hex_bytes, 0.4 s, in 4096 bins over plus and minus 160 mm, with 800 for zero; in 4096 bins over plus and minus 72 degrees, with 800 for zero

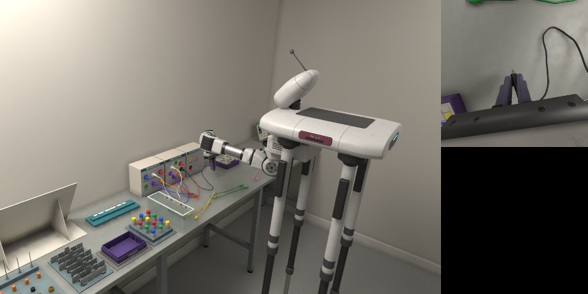R -1 877 1933, 16 98 -15, -63 -1 -77, 12. Base. Camera 966, 2 35 94, 100 -6 0

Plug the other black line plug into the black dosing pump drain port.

71F8CD7C87067F7C89FFF800800800
